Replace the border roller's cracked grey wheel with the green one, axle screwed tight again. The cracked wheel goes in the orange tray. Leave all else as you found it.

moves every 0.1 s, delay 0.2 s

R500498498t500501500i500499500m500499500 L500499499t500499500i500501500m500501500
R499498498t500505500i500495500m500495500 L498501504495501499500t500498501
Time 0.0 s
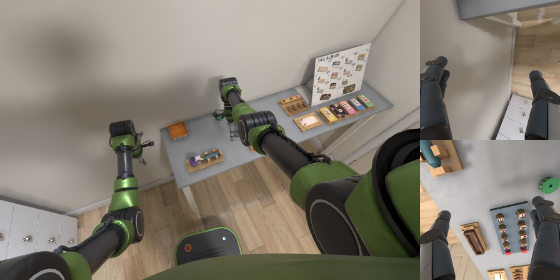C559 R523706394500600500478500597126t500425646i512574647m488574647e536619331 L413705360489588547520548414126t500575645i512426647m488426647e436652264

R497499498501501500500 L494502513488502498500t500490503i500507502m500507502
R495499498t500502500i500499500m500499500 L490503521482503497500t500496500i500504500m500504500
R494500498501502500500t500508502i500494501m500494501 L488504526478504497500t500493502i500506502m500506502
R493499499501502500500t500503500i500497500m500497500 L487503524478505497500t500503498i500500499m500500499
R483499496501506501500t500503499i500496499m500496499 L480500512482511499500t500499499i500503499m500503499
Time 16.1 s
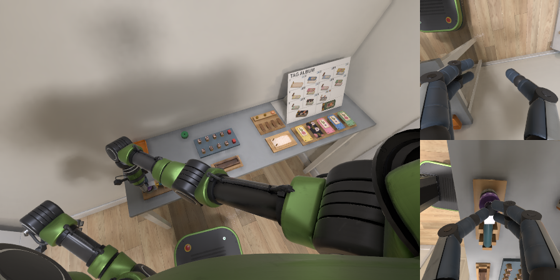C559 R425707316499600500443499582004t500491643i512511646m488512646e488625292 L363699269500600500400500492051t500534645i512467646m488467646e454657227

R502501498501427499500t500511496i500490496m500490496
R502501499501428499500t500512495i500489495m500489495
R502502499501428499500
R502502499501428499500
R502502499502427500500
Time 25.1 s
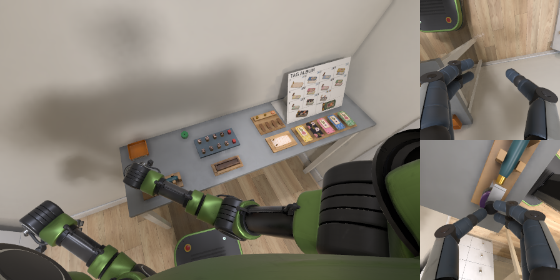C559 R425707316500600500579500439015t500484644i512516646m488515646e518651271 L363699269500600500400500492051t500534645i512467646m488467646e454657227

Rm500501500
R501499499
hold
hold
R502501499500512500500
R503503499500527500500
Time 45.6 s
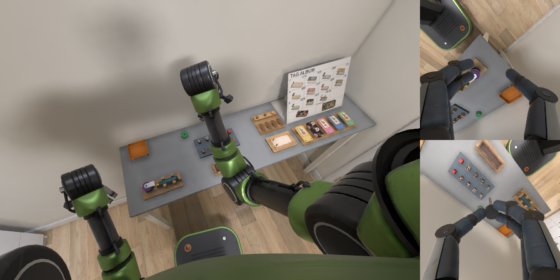C559 R500639363500600500465500406011t500486644i512513646m488515646e526645297 L402673299499600500413499549051t500534645i512467646m488467646e449656220

R553499531501510500500 L545469533500519499500
R542499524500508499500 L536476526500516499500
R529499517501505499500 L526482518500511499500
R516499509501503499500 L515490509
hold
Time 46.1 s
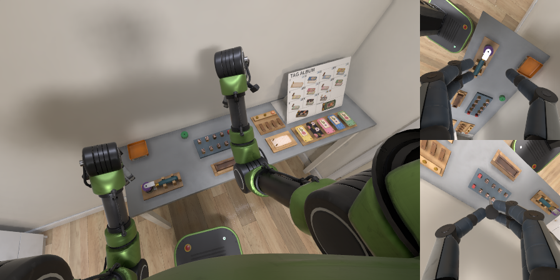C559 R523639377500600500451500413011t500486644i512513646m488515646e534644304 L421660313499600500431499572051t500534645i512467646m488467646e443658233

hold
hold
hold
hold
hold
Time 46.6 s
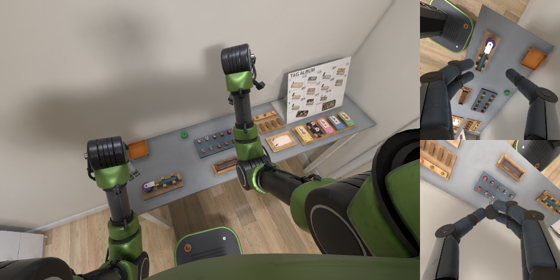C559 R527638380500600501449501414011t500486644i512513646m488515646e536643305 L425657315500600500435500576051t500534645i512467646m488467646e443657236

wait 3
R499500498 L500501499500501500500
R500504499e500504501 L500504499e500505501
R500510499e500511501 L500510499e500511501
R500517499e500518502 L500517499e500519502
R500524499e500523501 L500524499e500524500
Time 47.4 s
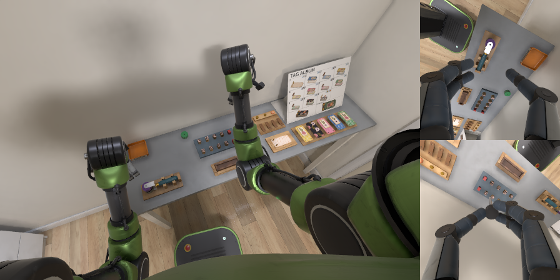C559 R527639380501600501449501414011t500486644i512513646m488515646e536643305 L425658315500600500435500576051t500534645i512467646m488467646e443658236

R500529499e501527499 L500530499e500526498
R500532499e501528498 L500532499e500527496
R500530499e501528499 L501530499e500527498
R500527498e500527500 L501527499e500527500
R501526498e500527501 L501526499e500527501
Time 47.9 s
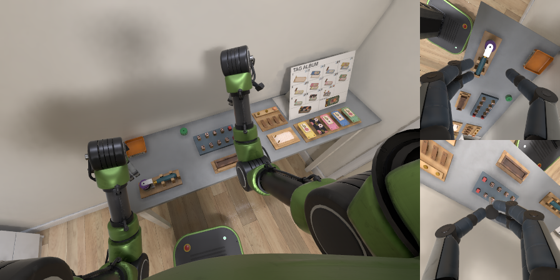C559 R526640380501600500449501414011t500486644i512513646m488515646e536642305 L425659315500600500435500576051t500534645i512467646m488467646e443656235

R501526499e500527501 L500526499e500527501
R501526499e500526502 L500526499e500527502
R500526499e500526501 L500526499e500527501
R500526499e500526501 L500526499e500527500
R500525499e500526501 L500525499e500526501
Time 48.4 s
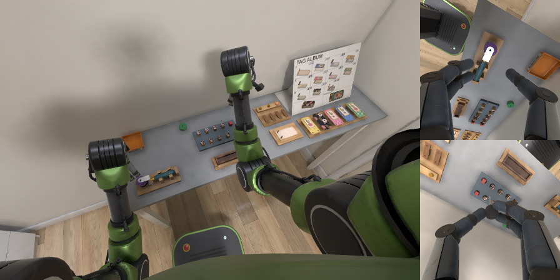C559 R527640380501600500449501414011t500486644i512513646m488515646e536643304 L425659315500600500435500576051t500534645i512467646m488467646e443656235

R500525499e500526501 L500526499e500526501
R500525499e500526501 L500526499e500526501
R500525499e500526501 L500525499e500526501
R500525499e500525501 L500524499e500526502
R500524499e500525501 L501524499e500526502
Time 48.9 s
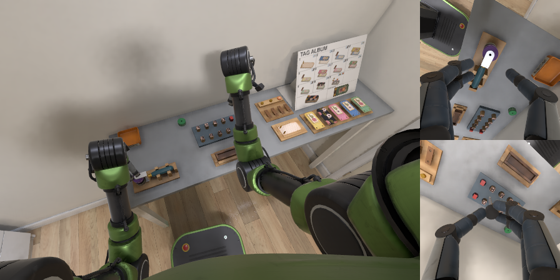C559 R526640380501600501449501414011t500486644i512513646m488515646e536643304 L425659316500600500435500576051t500534645i512467646m488467646e443656235

R500525499e500526501 L501525499e500526501
R501525498e500526501 L501526499e500526500
R501524498e500525502 L500524499e500526502
R501520499m500485494e499524504 L500520499e500526505
R500514499e499518505 L500514499e499521506
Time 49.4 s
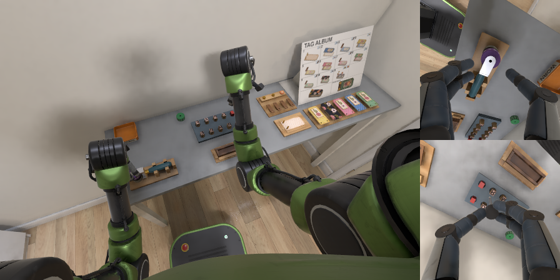C559 R526640380501600501449501414011t500486644i512513646m488515646e536643304 L425659316500600500435500576051t500534645i512467646m488467646e443656235

hold
hold
hold
L500501498
L500505499
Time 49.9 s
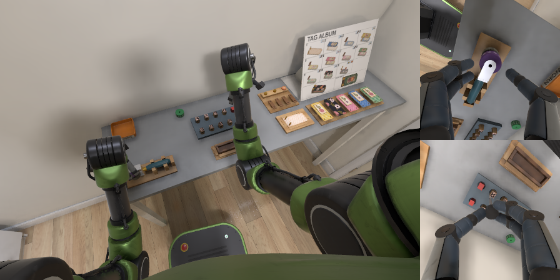C559 R526638380500600501449501414011t500486644i512513646m488515646e535643305 L425657315500600500435500576051t500534645i512467646m488467646e443657237

L500509499
L500514499
L500517499
L500516498
L500514498
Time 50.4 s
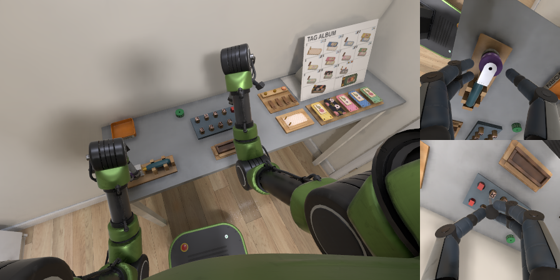C559 R526638380501600501449501414011t500486644i512513646m488515646e535643305 L425661315500600500435500576051t500534645i512467646m488467646e443658235

L500509499
hold
hold
hold
hold
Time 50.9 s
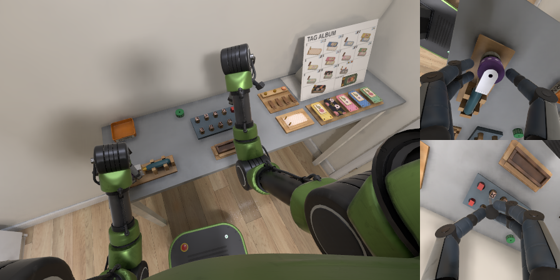C559 R526638380501600501449501414011t500486644i512513646m488515646e535643305 L425665315500600500435500576051t500534645i512467646m488467646e443658231

L498499499t500492500i500508500m500508500
L496499500t500498500i500502500m500502500
Lt500494499i500505499m500505499
Lt500495500i500505500m500505500
hold
Lt500496501
Lt500499500i500501500m500501500
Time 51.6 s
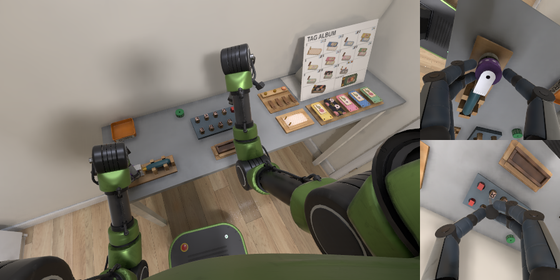C559 R526638380501600501449501414011t500486644i512513646m488515646e535643305 L424665316500600500435500576041t500529645i512471646m488471646e443658231

L500499499t500494498i500503499m500504499
L497499498t500490497i500506498m500507498
L493499496i500507498m500508498
L487500494t500490497i500509498m500510498
L481500492
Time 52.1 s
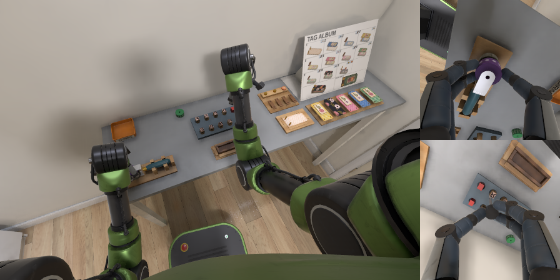C559 R526639380501600501449501414011t500486644i512513646m488515646e535643305 L423665315500600500435500576034t500525645i512475646m488474647e443658231

L477500490i500508498
L476500490
L477501496
L479502504
L476505516
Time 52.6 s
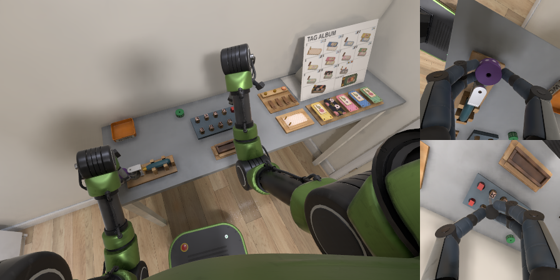C559 R526638380500600501449501414011t500486644i512513646m488515646e536643305 L415665312500600500435500576033t500525645i512475646m488474647e444658230

L472507525
L472510537
L475511544
L484514543501499500500
L491516536
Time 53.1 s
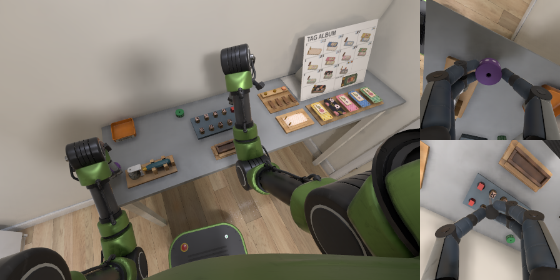C559 R526638380501600501449501414011t500486644i512513646m488515646e536643305 L404668322500600499435501576033t500525645i512475646m488474647e441657237

L498517523
L500515511
L501513503
L500510499
L500506499
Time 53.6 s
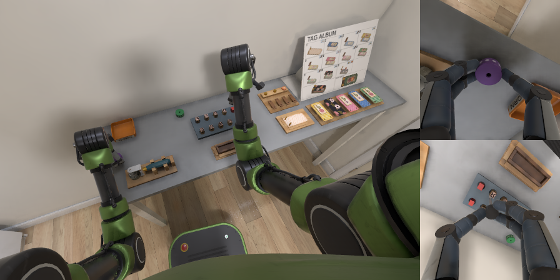C559 R527638380501600501449501414011t500486644i512513646m488515646e536643305 L401675333500600500435500576033t500525645i512475646m488474647e438656247

L500503499
hold
hold
hold
Lt500495499i500504499m500505499
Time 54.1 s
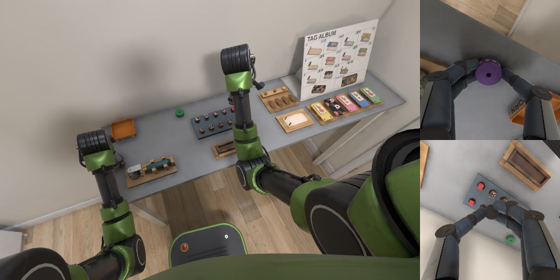C559 R527639380501600501449501414011t500486644i512513646m488515646e536643305 L401677334500600500435500576033t500525645i512475646m488474647e438657245

Lt500499500i500501500m500500501
Lt500501500i500498500m500498500
Lt500503500i500497500m500497500
Lt500504500i500496500m500496500
Rt500514494i500488495m500484493 L501498499t500507500i500493500m500494500
L501491499
L500482499
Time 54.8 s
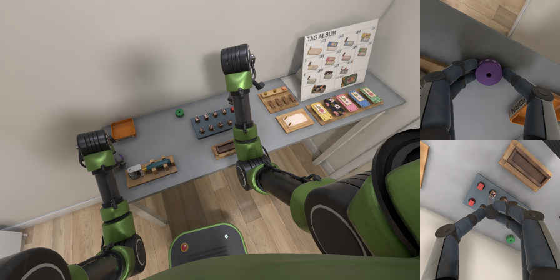C559 R527639380501600501449501414011t500486644i512513646m488515646e536643305 L401677334500600500435500576041t500529645i512472646m488470647e439657245

L500470499
L500461499
L501456499t500501500
L503455498
L512463490
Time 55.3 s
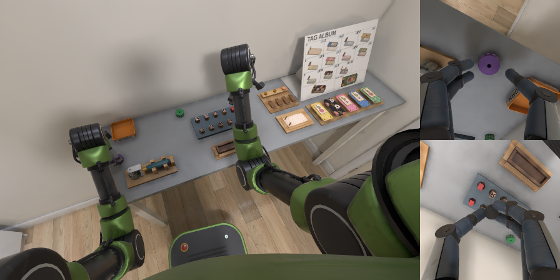C559 R527638380501600501449501414011t500486644i512513646m488514646e536643305 L401667333500600501435500576050t500534645i512467646m488466647e437656249

L525473480
L539484468
L548493461
L549500460
L543506464
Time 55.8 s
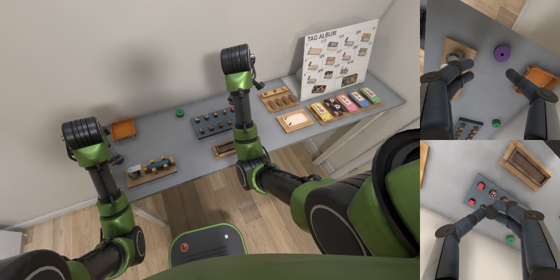C559 R527639379501600500449501414011t500486644i512513646m488514646e536643305 L410655327500600501435499576051t500534645i512467646m488466647e438656251

L530517475
L517528485
L507537494
L502539497
L500534499
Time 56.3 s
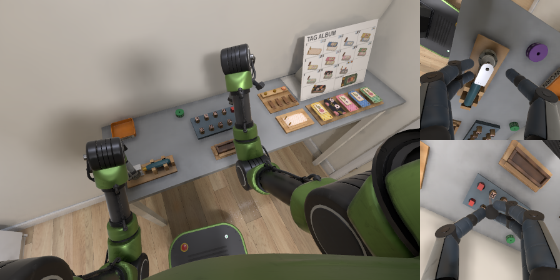C559 R526639380501600501449501414011t500486644i512513646m488514646e535643305 L424661316500600500435500576051t500534645i512467646m488466647e443658235

L500527499
L500517499
hold
hold
hold
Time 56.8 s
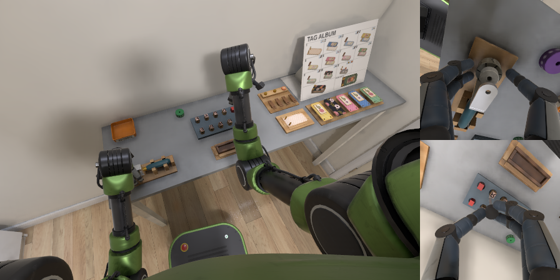C559 R526638380501600501449501414011t500486644i512513646m488514646e535643305 L424673316500600500435500576051t500534645i512467646m488466647e444657226

hold
Lt500492500i500508500m500506499
L501499500500501500500t500490500i500510500
Lt500495500i500505500m500505500
Lt500496500i500505500m500505500
Lt500501500i500499500m500504500
Lt500499500i500501500m500501500
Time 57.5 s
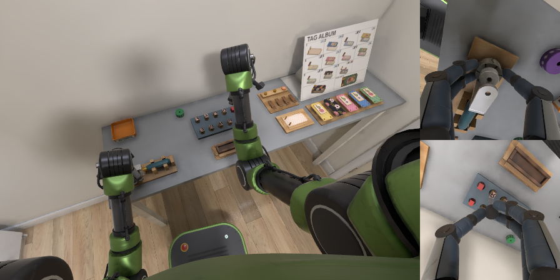C559 R526639380501600501449501414011t500486644i512513646m488514646e535643305 L424673316500600500435500576037t500527645i512474646m488471646e444657226

L500499499t500496499i500503499m500502499
L499498499t500493498i500505499m500503499
L497497498t500495499i500503499m500502499
L493496496t500495499i500504499m500503499
L487497494t500495499i500505499m500504499
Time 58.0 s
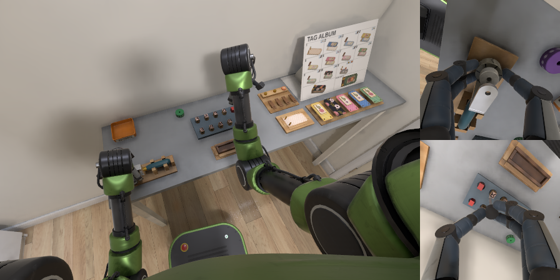C559 R526639380501600501449501414011t500486644i512513646m488514646e535643305 L424673316500600500435500576035t500526645i512474646m488473646e444657226

L481498492t500494499m500505499
L477499490t500493498i500506499m500506499
L476498491
L479495498t500493498i500507499
L481492507500499501500t500493498m500506499
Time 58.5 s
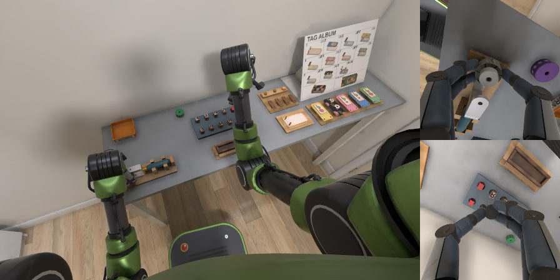C559 R526639380500600501449501414011t500486644i512513646m488514646e535643305 L417672313501600500435500576034t500525645i512475646m488473646e444657225

L479491520500496501500i500507498
L474492532500493501500t500492498m500507499
L468495544500488500500
L466496553500484500500i500507498
L470496560500482500500t500491498i500508498m500507498
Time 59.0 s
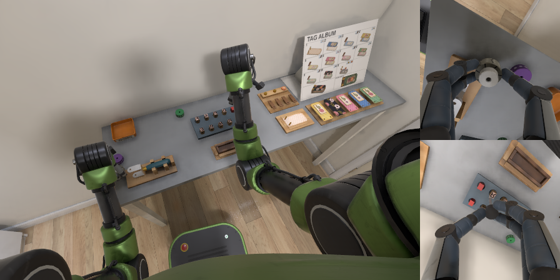C559 R526639380501600501449501414011t500486644i512513646m488514646e535643306 L408670320500600500432500573034t500525645i512475646m488474646e443658234

L477496565500482501500m500508498
L486496568501483501500
L493496569501485501500
L500496567501486501500
L503497561501488501500
